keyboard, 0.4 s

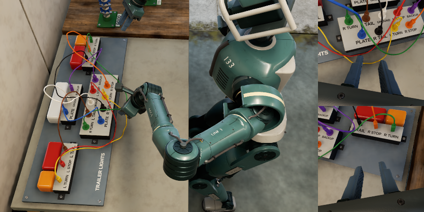R -158 1037 1143, -53 82 -22, -39 -1 92, 30. L -124 1045 704, -48 83 28, 49 0 87, 30. Base. Camera 1214, 0 83 57, 100 0 0

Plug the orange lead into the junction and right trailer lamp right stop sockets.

R> d54 r4 w8 l2 L> d14 r1 s71 k1 e1 l1
